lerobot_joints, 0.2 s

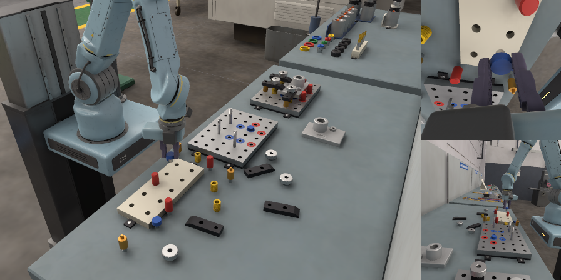R joints -9 22 -21 137 14 26 31, 393 -53 101, 1 0 -100, -92 -38 -1, 22. Torso joints 503. Base. Camera 871 -672 667, -42 72 -56, 86 51 0
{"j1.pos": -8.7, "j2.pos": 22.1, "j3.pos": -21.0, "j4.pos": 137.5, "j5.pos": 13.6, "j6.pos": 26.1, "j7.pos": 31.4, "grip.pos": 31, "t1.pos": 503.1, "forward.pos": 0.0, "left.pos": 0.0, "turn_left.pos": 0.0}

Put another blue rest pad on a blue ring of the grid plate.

{"j1.pos": -15.7, "j2.pos": 23.0, "j3.pos": -18.6, "j4.pos": 136.5, "j5.pos": 13.0, "j6.pos": 26.1, "j7.pos": 34.1, "grip.pos": 0, "t1.pos": 503.1, "forward.pos": 0.0, "left.pos": 0.0, "turn_left.pos": 0.0}
